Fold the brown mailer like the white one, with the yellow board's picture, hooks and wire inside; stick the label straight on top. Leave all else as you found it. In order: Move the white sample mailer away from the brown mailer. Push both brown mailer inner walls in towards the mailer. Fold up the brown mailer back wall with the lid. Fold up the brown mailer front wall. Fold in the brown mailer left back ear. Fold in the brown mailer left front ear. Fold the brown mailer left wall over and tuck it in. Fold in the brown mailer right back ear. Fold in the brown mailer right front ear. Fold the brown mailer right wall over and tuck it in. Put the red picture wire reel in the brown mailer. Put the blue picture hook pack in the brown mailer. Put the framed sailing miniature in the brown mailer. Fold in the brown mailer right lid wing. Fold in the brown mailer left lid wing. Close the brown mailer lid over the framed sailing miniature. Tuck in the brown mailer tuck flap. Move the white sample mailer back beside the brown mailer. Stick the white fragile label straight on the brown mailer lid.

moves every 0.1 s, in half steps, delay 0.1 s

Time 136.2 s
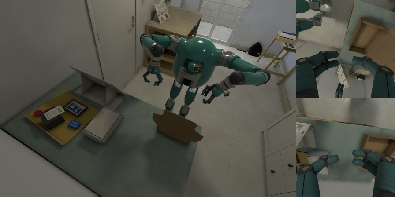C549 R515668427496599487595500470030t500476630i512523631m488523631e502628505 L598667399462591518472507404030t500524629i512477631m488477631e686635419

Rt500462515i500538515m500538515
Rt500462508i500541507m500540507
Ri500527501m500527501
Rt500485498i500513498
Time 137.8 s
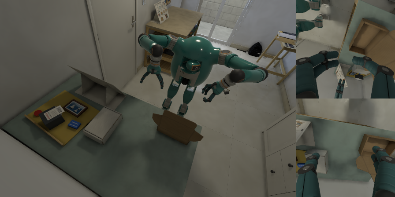C549 R515667426497599487597500475126t500424645i512574646m488574647e498628503 L599667402461591516476507403030t500524629i512477631m488477631e686634426

B495479521
B494477524
B494475526
B494473528
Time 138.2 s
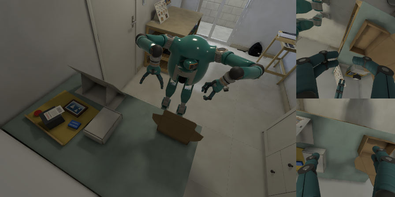C549 R515667425498599487598500482126t500424645i512574646m488574647e492628501 L601667408460591513484507402030t500524629i512477631m488477631e686634440

B494471530
B494470531
B493469532
B493467534
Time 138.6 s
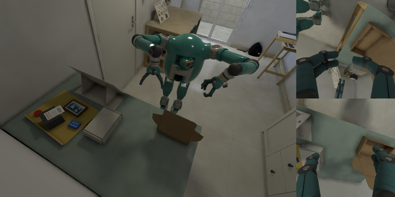C549 R515667424499599487599500490126t500424645i512574646m488574647e487628498 L602667413459591510491507401030t500524629i512477631m488477631e684634450

B492465536
B492464537
L497500500 B492463538
B492462539
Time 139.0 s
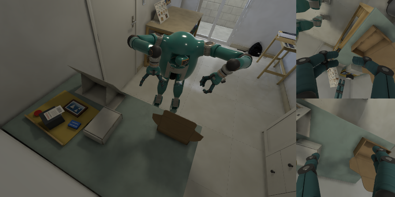C549 R515667423500599486600500500126t500424645i512574646m488574647e479628493 L602667421458591506502507400030t500524629i512477631m488477631e680634467

B492462540
B492461541
B492460541
B491459542
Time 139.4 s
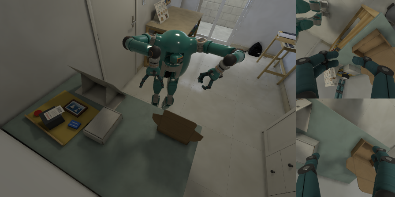C549 R515667421502599487599500514126t500424645i512574646m488574647e469628485 L602667431458591500515507401030t500524629i512477631m488477631e672634489

B491459542
B491459542
B491459542
B491459543
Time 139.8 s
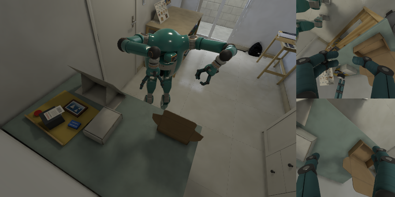C549 R515667420503599487597500525126t500424645i512574646m488574647e463628479 L600667440458591495526507404030t500524629i512477631m488477631e665634503

B492459543
B492459542
B491459541
B491460541
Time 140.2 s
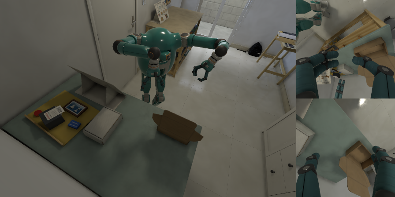C549 R516667418505599487593500537126t500424645i512574646m488574647e457628471 L598667449459591490538507408030t500524629i512477631m488477631e654634520

B492461541
B492462540
B492462539
B492463537
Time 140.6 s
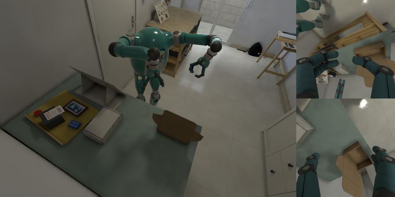C549 R517667417507599488588500548126t500424645i512574646m488574647e451628462 L594667457460591485549507413030t500524629i512477631m488477631e641634534

B492465536
B493466535
B493467534
B493469532
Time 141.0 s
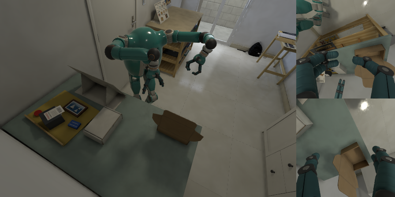C549 R517667416508599489582500557126t500424645i512574646m488574647e448628453 L590667464462591481558507419030t500524629i512477631m488477631e628634546

B493470531
B494472529
B494474527
B494476525
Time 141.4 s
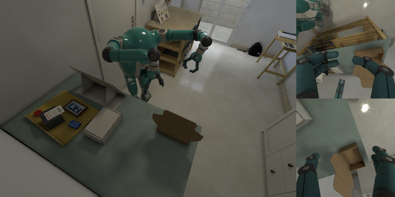C549 R518667415509599490576500565126t500424645i512574646m488574647e445628445 L585667470464591477566507425030t500524629i512477631m488477631e616634555

B495477523
B496479521
B496482519
B496484517
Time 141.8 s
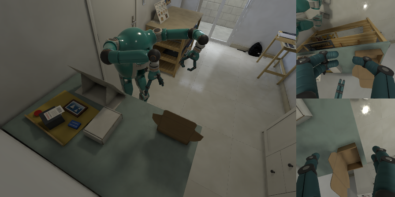C549 R518667414510599490572500570126t500424645i512574646m488574647e444628439 L582667474466591475571507430030t500524629i512477631m488477631e606634561

B496486515
B497488513
B498490511
B498492508
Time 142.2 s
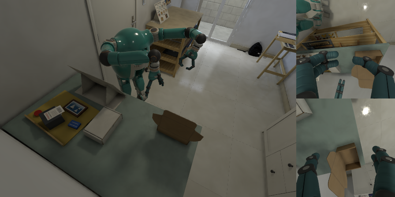C549 R519667414510599491568500573126t500424645i512574646m488574647e443628435 L579667477467591473574507433030t500524629i512477631m488477631e599634565

B499495505
B499497503
hold
hold
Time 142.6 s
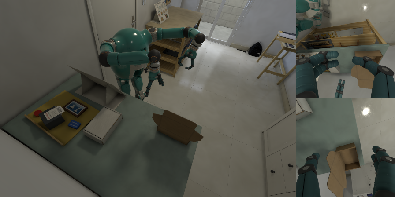C549 R519667414510599491567500574126t500424645i512574646m488574647e443628434 L579667477468591473575507435030t500524629i512477631m488477631e597634566

hold
R451508477502508501500t500503500i500497500m500497500
R401516455502516501500t500512500i500489500m500489500
R378520446502520501500t500512500i500488500m500488500
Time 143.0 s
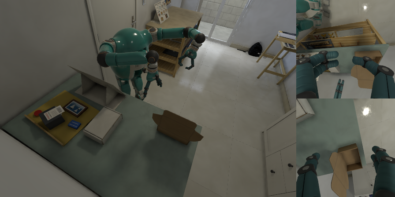C549 R510669409509599491571500570123t500429646i512569647m488569647e434629433 L579667478468591473575507435030t500524629i512477631m488477631e597634566

R379520447502520501500t500511500i500489500m500489500
R381520448503518503500t500508500i500489500m500489500
R384520448503518503500t500506500i500489500m500489500
R382520447503520503500t500505500i500489500m500489500
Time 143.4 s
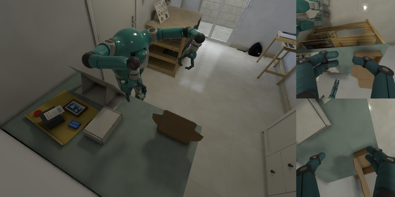C549 R487673400507599491579500561098t500441646i512556647m488556647e418631432 L579667478468591473575507435030t500524629i512477631m488477631e597634566

R382520447502520501500t500506500i500491500m500490500
R381520448502520501500t500507500i500495500m500496500
R381520451502518501500t500508500i500497500m500497500
R379522460500520500500t500499500i500498500m500498500
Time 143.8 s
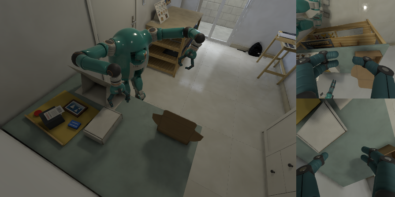C549 R461677389505600492587500549081t500448646i512547647m488547647e401633436 L579667477468591473575507435030t500524629i512477631m488477631e597634566

R376522470497524500500t500509500i500489499m500489499
R372524483494526500500t500503500i500499500m500499500
R373524492494528500500t500505500i500498500m500498500
R373524494494528500500t500500499i500504500m500504500
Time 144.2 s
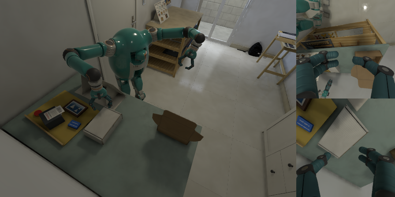C549 R434682383503599489595500532071t500454646i512542647m488542647e385633444 L579667477468591473575507435030t500524629i512477631m488477631e597634566

R373526494493526499500i500503500m500503500
R373526494493526499500
R373524494493528499500
R372524493493528499500
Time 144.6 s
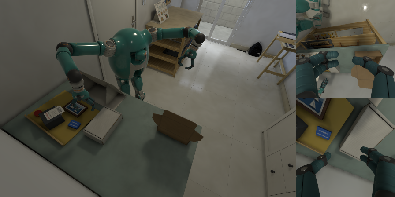C549 R407687382501599483599501513073t500454645i512545647m488545647e372630456 L579667478468591473575507435030t500524629i512477631m488477631e597634566

R372524496494528498500
R372524499493528499500e473494538
R373524504494526500500
R375520514494526500500
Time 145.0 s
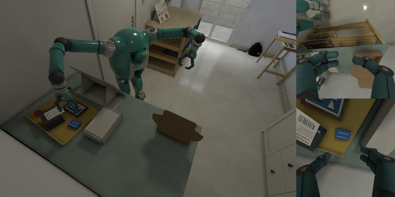C549 R379692382498598478600500492074t500454645i512545647m488545647e365627466 L579667478468591473575507435030t500524629i512477631m488477631e597634566

R373518528493526502500
R377514537493524502500
R378514541493524502500
R378514541493526502500e483498538
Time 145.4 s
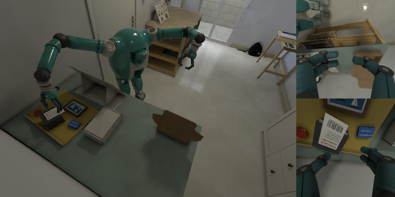C549 R352696388493597475596500474074t500454645i512545647m488545647e361625475 L579667478468591473575507435030t500524629i512477631m488477631e597634566

R377516542495524503500e483504533
R382520546495518503500e485506527
R385524554496512502500e486510525
R390532561499506502500e486518522
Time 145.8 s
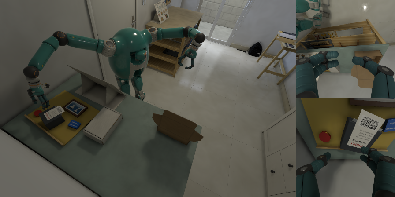C549 R326700398488595472591500459074t500454645i512545647m488545647e357625482 L579667477468591473575507435030t500524629i512477631m488477631e597634566

R401532560e484522518
R438520539e489516509
Re496506502
hold
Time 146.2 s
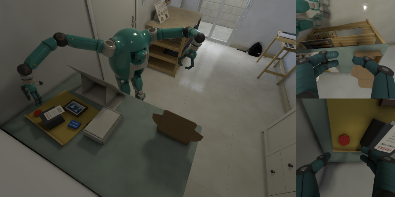C549 R309705408487595472590500457074t500454645i512545647m488545647e355629486 L579667478468591473575507435030t500524629i512477631m488477631e597634566

hold
R500500500
hold
R505500497 B499499499
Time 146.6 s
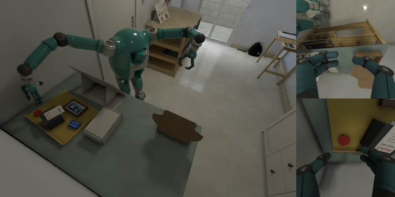C549 R309705408487595472590500457074t500454645i512545647m488545647e354629486 L579667478468591473575507435030t500524629i512477631m488477631e597634566

R519500487 B497498496
R532500478500496500500 B495495492
R542500473500494500500 B493493488
R550502466500494500500 B491492486
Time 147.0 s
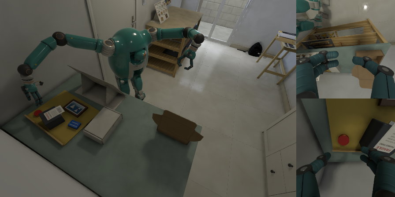C549 R310705407487595472591500458074t500454645i512545647m488545647e353628486 L576667476467591473574507433030t500524629i512477631m488477631e596634565

R553502466500496500500 B491492485
R550498469500496500500 B492492486
R541498474500496500500 B493493489
R527500481501496498500 B495495493
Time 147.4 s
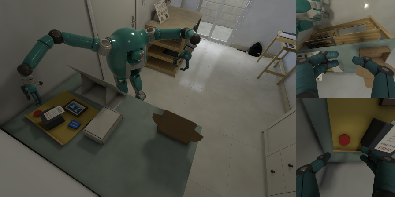C549 R309705408486595472590501457074t500454645i512545647m488545647e347626489 L567667472466591475571507430030t500524629i512477631m488477631e591634560

R512500492e498506499
hold
hold
hold
